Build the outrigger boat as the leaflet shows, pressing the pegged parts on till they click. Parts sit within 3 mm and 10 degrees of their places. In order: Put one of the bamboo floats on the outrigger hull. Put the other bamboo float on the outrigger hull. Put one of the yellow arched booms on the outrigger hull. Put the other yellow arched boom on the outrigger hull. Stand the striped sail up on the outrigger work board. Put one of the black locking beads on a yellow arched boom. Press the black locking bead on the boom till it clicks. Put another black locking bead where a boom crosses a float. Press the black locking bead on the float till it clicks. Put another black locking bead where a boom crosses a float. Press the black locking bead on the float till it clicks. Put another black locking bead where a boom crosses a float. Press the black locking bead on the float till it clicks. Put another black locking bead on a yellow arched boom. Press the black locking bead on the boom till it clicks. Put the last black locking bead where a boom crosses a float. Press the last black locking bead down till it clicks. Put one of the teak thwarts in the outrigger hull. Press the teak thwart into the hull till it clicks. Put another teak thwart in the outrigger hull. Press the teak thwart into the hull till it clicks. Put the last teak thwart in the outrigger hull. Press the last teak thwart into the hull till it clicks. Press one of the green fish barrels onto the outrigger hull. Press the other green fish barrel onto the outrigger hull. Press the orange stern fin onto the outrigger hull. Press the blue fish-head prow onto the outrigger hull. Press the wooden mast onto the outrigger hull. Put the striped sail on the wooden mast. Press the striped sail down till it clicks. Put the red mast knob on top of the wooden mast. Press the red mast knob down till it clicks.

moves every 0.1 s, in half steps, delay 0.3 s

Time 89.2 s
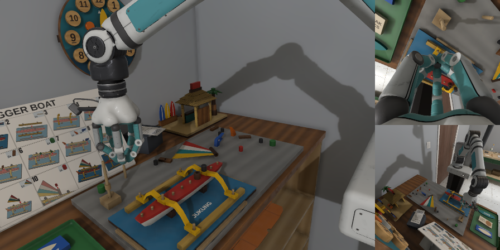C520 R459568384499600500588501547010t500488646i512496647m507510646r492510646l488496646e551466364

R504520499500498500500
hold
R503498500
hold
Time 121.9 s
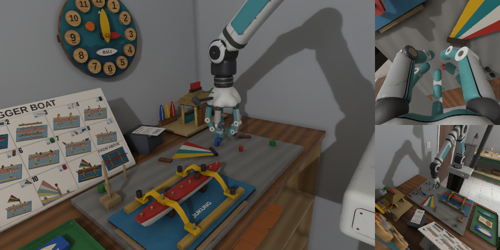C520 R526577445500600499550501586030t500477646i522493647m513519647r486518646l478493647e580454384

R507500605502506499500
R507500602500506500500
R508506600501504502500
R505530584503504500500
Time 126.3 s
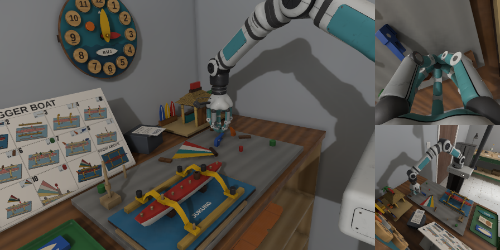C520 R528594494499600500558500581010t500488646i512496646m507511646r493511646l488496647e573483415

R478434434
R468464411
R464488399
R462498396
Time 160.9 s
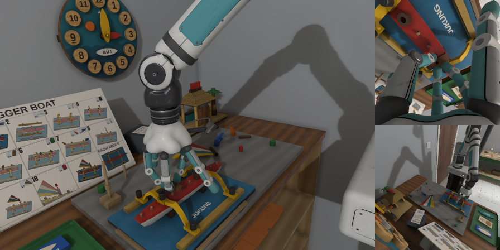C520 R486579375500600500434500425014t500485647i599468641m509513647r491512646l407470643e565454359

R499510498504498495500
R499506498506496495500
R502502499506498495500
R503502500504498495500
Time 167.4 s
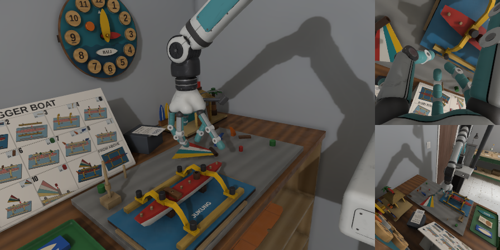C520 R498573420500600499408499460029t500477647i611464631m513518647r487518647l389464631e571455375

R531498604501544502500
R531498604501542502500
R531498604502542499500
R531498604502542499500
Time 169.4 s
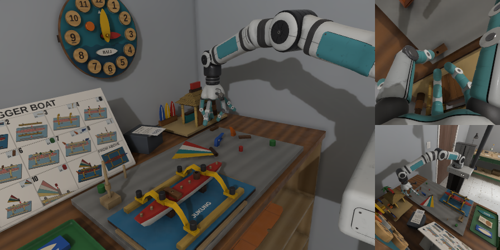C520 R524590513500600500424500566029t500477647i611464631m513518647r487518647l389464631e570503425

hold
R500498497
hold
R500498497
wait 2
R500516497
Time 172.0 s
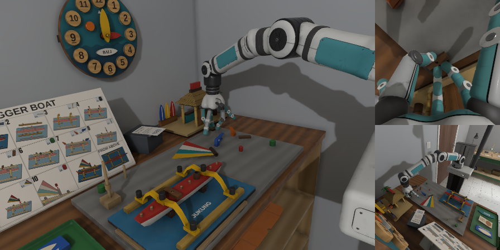C520 R524599513500600500424500565015t500483648i611464631m509512647r491512647l389464631e569508426

R500476497500502500500i496501503l504501504
R501452494500506500500i494502504l506502505
R500432490500510500500
R495416476500514500500i495502503m498495498l502501501
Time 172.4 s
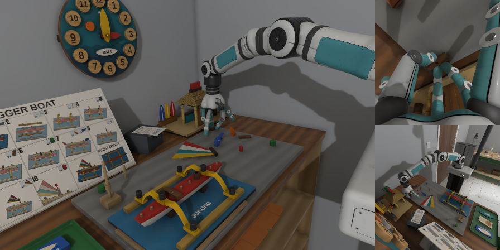C520 R524599513500600500425500566014t500484647i605466636m508512646r492512646l395466636e569507426

R489410458500518500500i495502503
R480420437500522500500i494502503
R476440418500524500500
R472464406500526500500
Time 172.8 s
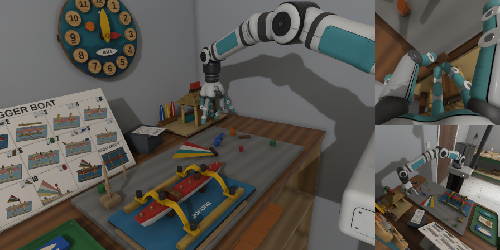C520 R523584509500600500431500572014t500484647i599468640m508512647r492512646l400468640e570498423

R471482402500528500500
R468492399498528501500
R468496399498530501500
R468498399498530501500
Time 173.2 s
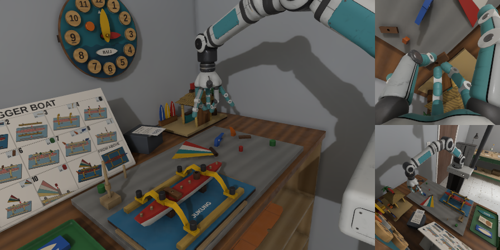C520 R517573491500600501446499584014t500484647i594470642m508512647r492512646l402469641e570480411

R470498400499532498500i499500501m499494497r501495498
R471498399499532498500
R471498399498532501500
R470498400498534501500
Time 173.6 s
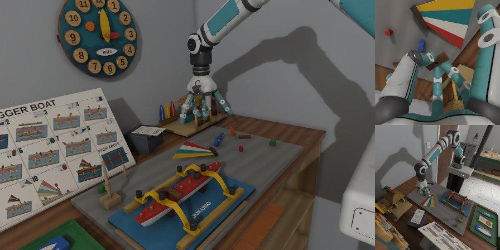C520 R509572469500600500466499594014t500484647i594470642m508512647r492512646l402469642e570468399

R470498400498534501500
R468498399500534500500
R471498399500534500500
R471498399498532501500
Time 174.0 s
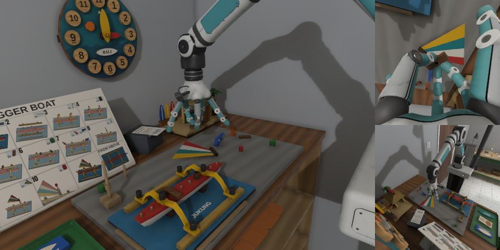C520 R502572447500600500491500600014t500484647i593470643m508511646r492512646l402469642e569461388

R470498400498532501500
R470498400498532501500
R470498400498532501500
R472498400498530501500
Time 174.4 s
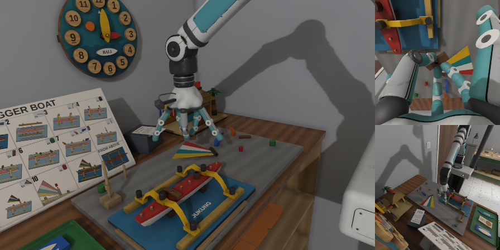C520 R495572424500600501516499599014t500484647i593470643m508511646r492512646l402469642e569457378

R472496400498530501500
R471498399500528500500
R470498400500526500500
R470500400498524501500
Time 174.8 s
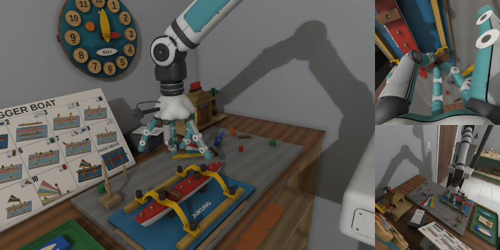C520 R488572402500600500539500592014t500484647i593470643m508511646r492512646l402469642e567455369

R471504402498524501500
R473512405498522501500
R475518414498518501500r500495498l496498497
R483526440498512501500
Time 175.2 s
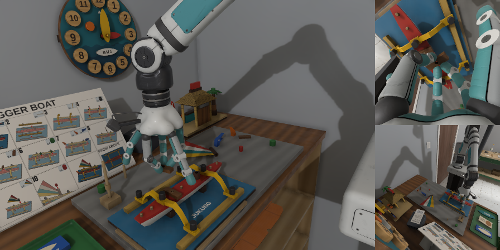C520 R480572380500600501556499583014t500484647i593470643m508511646r492512646l402469642e565455361

R491530469498506501500
R499518488
hold
R503498500500500500500
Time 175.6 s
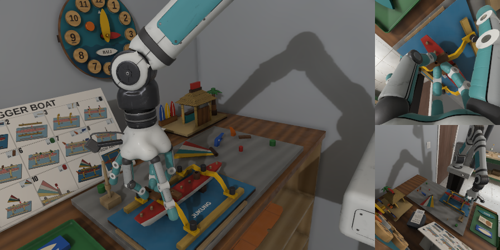C520 R475578364500600501566500575014t500484647i593470643m508511646r491511646l402468641e560457356

hold
hold
hold
hold
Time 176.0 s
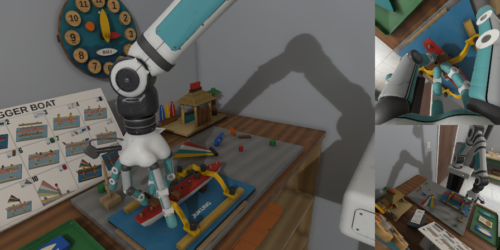C520 R475579363500600500566500575014t500484647i593470643m508511646r491511646l401468641e559458355

hold
R504498502
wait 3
R504504502498502501500
R505510504498502504500
R504512502
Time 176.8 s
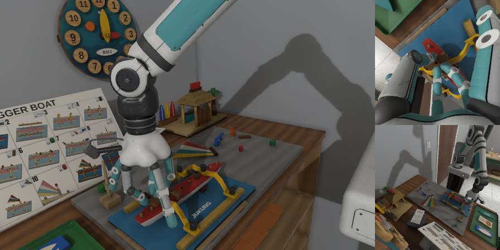C520 R475579363500600500566500575014t500484647i593470643m508511646r491511646l401468641e559458355

R506512501500500503500
R504514499
R503514500
R503508500
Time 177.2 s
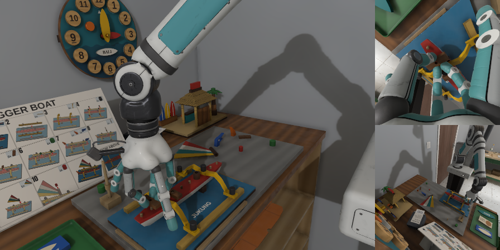C520 R475582364498600499567502574014t500484647i593470643m508511646r491511646l401468641e558458356

R503502500
hold
R503498500t500508496m500495498r500496499
Rt500506497m500496499r500497499
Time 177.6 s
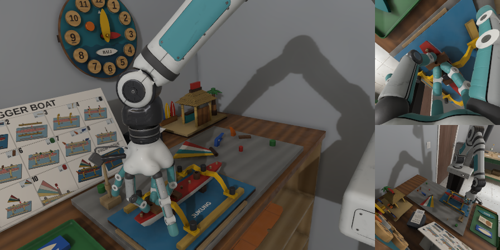C520 R475585364498600499567502574014t500484647i593470643m508511646r491511646l401468641e557459356

Rt500502499m500499500r500499500l499500499
Rt500499500m500500499r500500499l499500500
Rm500500499r499500500
Rt500499500m501501500r499501500
Rm501501500
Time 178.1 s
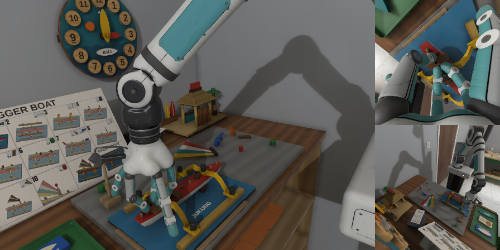C520 R475585364498600499567502574015t500483647i593470643m509512647r491512647l402468641e557459356

Rt500497499m502503500r498503500l501500501
Rt500496499m503503500r497503500l500499500
Rt500497500l501500501
Rl500501500
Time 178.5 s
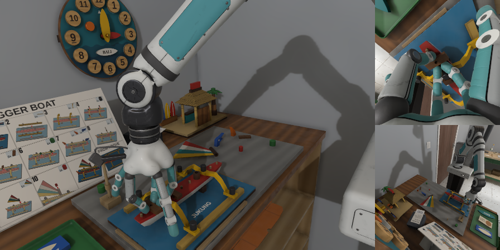C520 R476585364498600499567502574017t500481648i593470643m509513646r491513647l401468641e557459356

R503496500l500501500
R500484497500500497500l499500500
R499472496502500496500i504499498r500501500l497499498
R500478497t500501499i509497495m500501500l494498495
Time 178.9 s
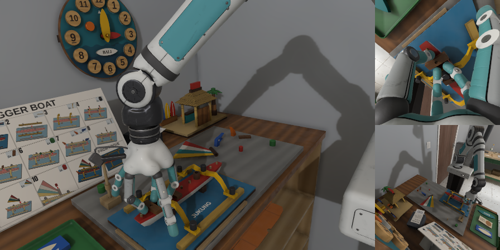C520 R475585364498600499567502574024t500478647i593470643m512515646r488515646l402468641e557459356

Ri513496492l494498496
Ri512496491l490496491
Ri508497493l491497492
Rt500502500i507498493m499499500r501499500l491497492
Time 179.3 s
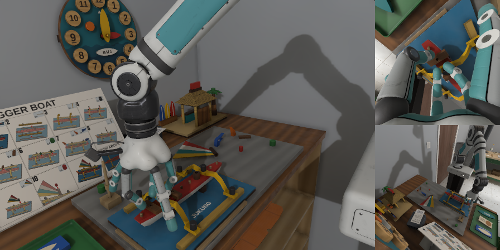C520 R475581363499600500567500574025t500478647i597469641m512516646r488516646l400468640e558458355

Rt500505500m497496500r503496500
hold
Rt500505500m497496500r503496500
Rt500505500m497496500r503496500
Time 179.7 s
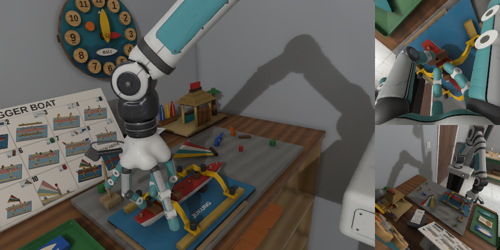C520 R475581363500600500567500574024t500479647i606466635m512516646r488516646l390464632e558459355

Rt500505500m497496500r503496500
Rt500505500m497496500r503496500
Rt500505500m497495500r503496500
Rt500505500m496495500r504495500
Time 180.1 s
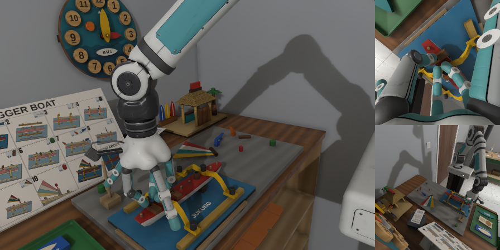C520 R475581363500600500567500574013t500485647i608465633m509512647r491512647l387463629e558458355

Rt500505500m495494502r505494502
Rt500504498m494494499r506494499l501500500
R503506500t500516490i502499498m488486488r511487488l504501503
R502514499t500527479i499500500m479474477r520475477l506502505
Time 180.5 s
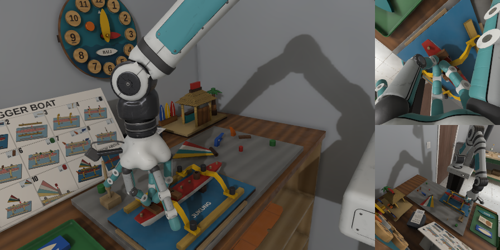C520 R475581363500600500567500574003t500492647i608465633m507508648r493507648l387463629e558458355

R502520499t500530475i495501504m478473473r522474473l506502505
R504526499t500522483i491503507m481478481r519479481l506502505
R503530498499500498500t500515488i491503506m485483486r515484486l506502505
R503536498t500508493i492503505m489489491r511490491l506502504
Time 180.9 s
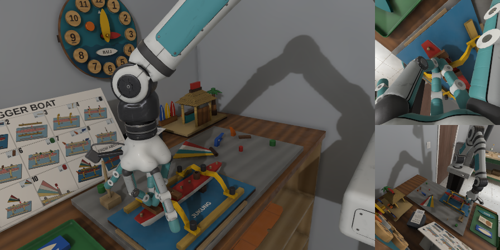C520 R475582363499600500567500574000t500497645i607465634m506504650r494504649l390464631e557459355

R503538498t500502498i493502504m493495496r507495496l506502504
Rt500499500i497501502m496499498r505499498l506502504
Rt500499500i501500499r505500499l506502504
Rt500500499i505498497m496500499l504502503
